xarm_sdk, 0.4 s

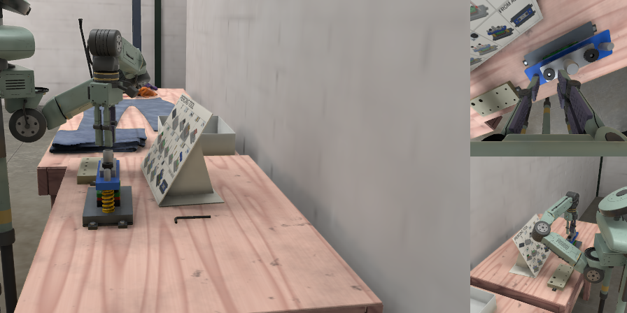R 323 -414 186, 0 0 -100, -76 -65 0, 33. Base. Camera -191 -1710 497, 56 79 -25, 82 -58 4
arm.set_servo_cartesian([322.9, -414.3, 185.8, 180.0, 0.0, -49.2])
arm.set_gripper_position(230)
base.move(0.0, 0.0, 0.0)

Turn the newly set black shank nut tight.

arm.set_servo_cartesian([327.3, -374.2, 217.1, 180.0, 0.1, -49.2])
arm.set_gripper_position(353)
base.move(-0.1, -0.2, 0.0)
